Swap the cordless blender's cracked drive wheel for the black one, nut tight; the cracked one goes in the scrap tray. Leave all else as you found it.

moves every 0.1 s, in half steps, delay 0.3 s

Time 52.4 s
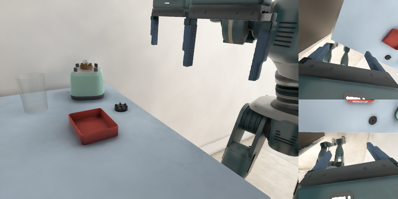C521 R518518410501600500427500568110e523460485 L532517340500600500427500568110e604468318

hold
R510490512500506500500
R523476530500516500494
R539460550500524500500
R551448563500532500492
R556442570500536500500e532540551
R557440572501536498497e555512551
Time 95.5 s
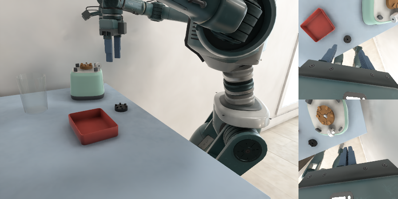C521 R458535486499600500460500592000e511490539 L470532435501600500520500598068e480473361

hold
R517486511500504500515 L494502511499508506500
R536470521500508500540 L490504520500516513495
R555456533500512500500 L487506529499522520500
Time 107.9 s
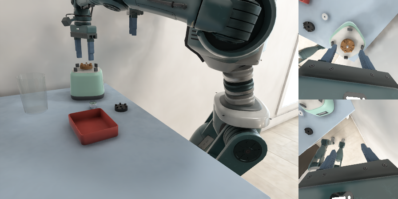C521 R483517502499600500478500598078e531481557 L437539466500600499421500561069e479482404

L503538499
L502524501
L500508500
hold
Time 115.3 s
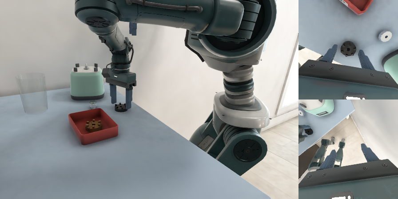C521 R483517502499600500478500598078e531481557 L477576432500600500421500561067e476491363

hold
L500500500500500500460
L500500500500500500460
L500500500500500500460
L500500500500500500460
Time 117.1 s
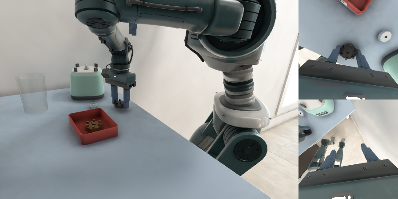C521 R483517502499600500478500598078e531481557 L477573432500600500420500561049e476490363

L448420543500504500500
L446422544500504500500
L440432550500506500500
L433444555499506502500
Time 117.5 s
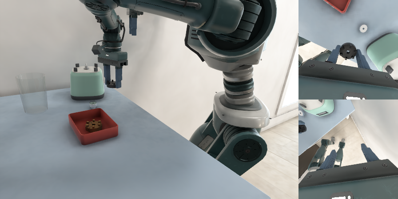C521 R483517502499600500478500598078e531481557 L468556440500600500422500563049e476482368

L427462561499504502500
L425478562502504501500
L428496557502504501500
L437506551501504503500
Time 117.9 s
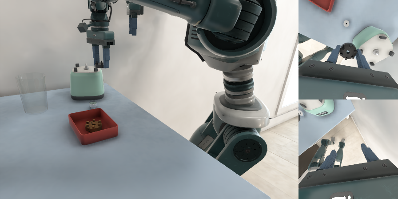C521 R483517502499600500478500598078e531481557 L455541451500600500425500566049e476478379

L456518536
L474524520
L487520507
hold
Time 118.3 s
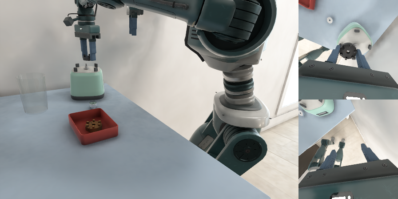C521 R483517502499600500478500598078e531481557 L441538463501600500427501568049e477481397

hold
hold
L498506499
L499510502
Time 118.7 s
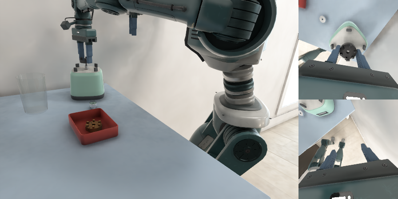C521 R483517502499600500478500598078e531481557 L437542466500600500427500568049e477484402

L499514502
L500516500
L500518500
L500516500
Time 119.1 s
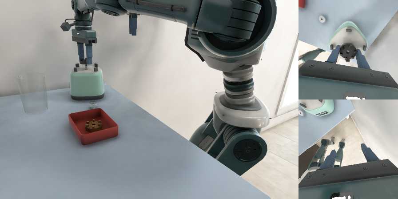C521 R483517502499600500478500598078e531481557 L437543466500600500427500568049e477485402

L500514500
L500512500
hold
L500502500
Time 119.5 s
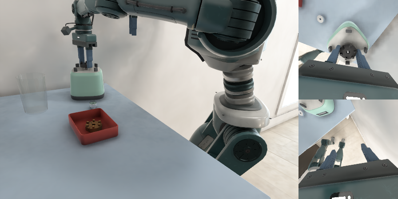C521 R483517502499600500478500598078e531481557 L437547466500600500427500568049e477487402

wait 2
L500500500500502500515
hold
L500500500500500500500
hold
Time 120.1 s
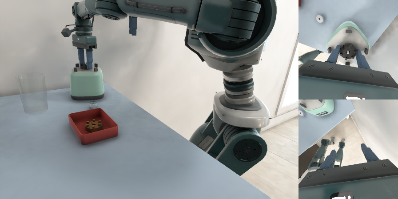C521 R483517502499600500478500598078e531481557 L437548466500600500427500568049e477488402

hold
hold
L500484500
L501458498
L506450485500492500500
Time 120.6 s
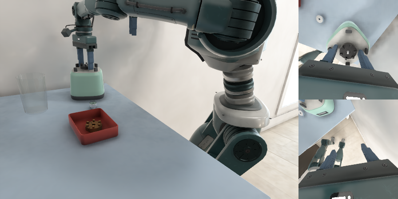C521 R483517502499600500478500598078e531481557 L437548466500600500427500569064e477488402

L515466463500478500500
L521486446500468500497e492468433
L526496437498464499500e496472426
L528502438499462497500
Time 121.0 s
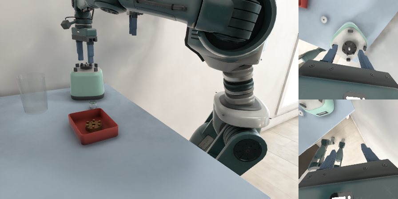C521 R483517502499600500478500598078e531481557 L438540464499600500424500565064e477484401

L526508441501462498500
L522518444500462500500
L521528448498462499500
L520538454499462497497
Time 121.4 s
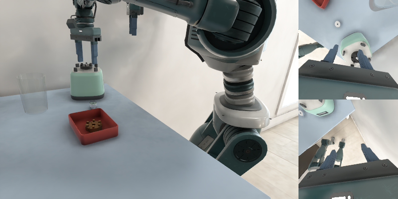C521 R483517502499600500478500598078e531481557 L443540451500600500409500543061e476478385

L517548459500462500500
L514554464500462500500
L514554469500464500500
L511552474500470500500
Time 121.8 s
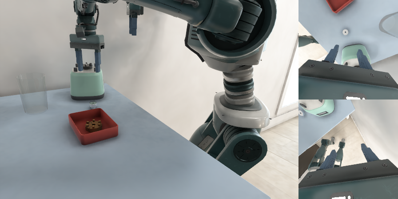C521 R483517502499600500478500598078e531481557 L448548439500600500401500512058e476479370

L509550482500482500500
L505538491498466499500
L502516496500428500500e500494504
L500502500500400500500e501484507
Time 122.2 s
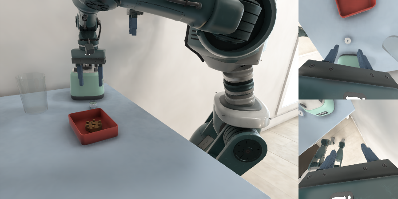C521 R483517502499600500478500598078e531481557 L450558434500600500400500491058e476483366

L500498500499388502500
L498500499499388502500
L499500502500388500500
L500500500500388500500
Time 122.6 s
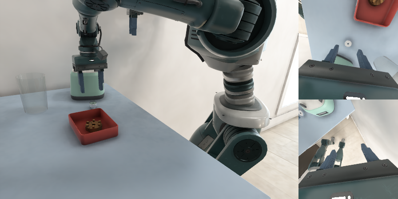C521 R483517502499600500478500598078e531481557 L451561433500600500428500431058e476482367

L500500500499388502500
L500500500499388502500
L500498500500386500500e503482508
L500500500500386500500
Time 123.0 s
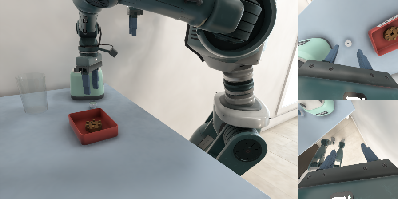C521 R483517502499600500478500598078e531481557 L451562433500600500492500400058e476481367

L500500500500388500500
L500500500500388500500
L500500500500388500500
L500498500499414502500
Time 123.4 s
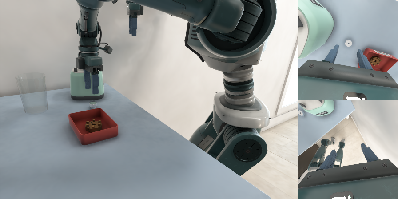C521 R483517502499600500478500598078e531481557 L451561433500600501569501427058e477478368

L500500500498456499500
L500500500
hold
hold
